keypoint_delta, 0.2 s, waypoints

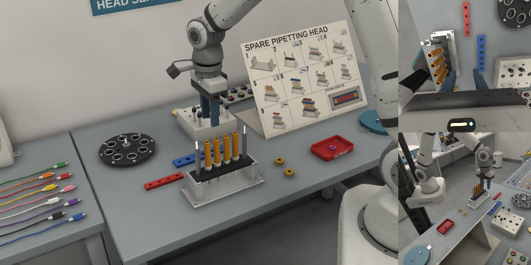R -2 493 871, 0 100 0, -44 0 90, 41. Base. Camera 665, -3 52 85, 100 6 0

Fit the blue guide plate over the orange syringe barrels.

R482542534503501498499500506 B500500500
